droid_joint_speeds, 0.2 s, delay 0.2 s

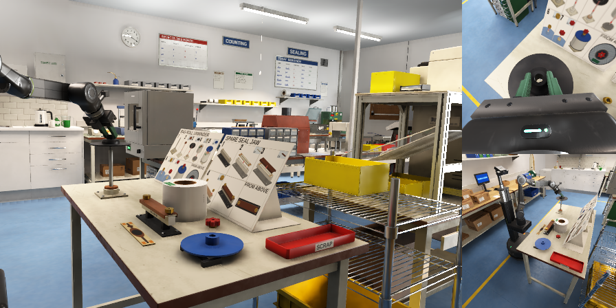R joints -41 17 75 -1 43 1, 554 341 252, 54 46 -70, 65 -76 0, 31. Torso joints 265. Base. Camera 153 -1117 350, 56 82 -11, 83 -56 3

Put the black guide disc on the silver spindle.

[0.02, 0.02, 0.10, 0.07, -0.11, -0.10, 1.00, 0.000, 0.000, 0.000, 0.00]
